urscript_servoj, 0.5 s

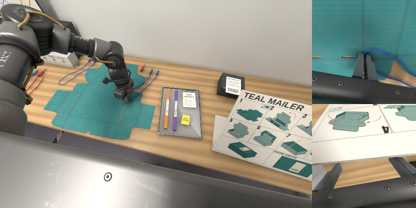R joints -42 129 8 92 -47 26 121, 469 -578 196, 0 0 -100, 0 100 0, 110. L joints 90 30 -123 99 -58 -4 54, 500 252 15, 0 0 -100, 97 -23 0, 4. Torso joints 758. Base. Camera 117 13 639, 52 10 -85, 20 -98 0
servoj([-0.7373, 2.2522, 0.1372, 1.6123, -0.8285, 0.4577, 2.1049]) # right
rq_move(0) # right
servoj([1.5715, 0.5238, -2.1403, 1.7199, -1.0077, -0.0767, 0.9451]) # left
rq_move(246) # left
set_torso([0.758])
set_base([0.000, 0.000, 0.0000])

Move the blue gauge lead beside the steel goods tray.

servoj([-0.7352, 2.2508, 0.1360, 1.6133, -0.8289, 0.4573, 2.1039]) # right
servoj([1.6050, 0.5254, -2.1184, 1.7709, -1.0443, -0.0723, 1.0081]) # left
rq_move(255) # left
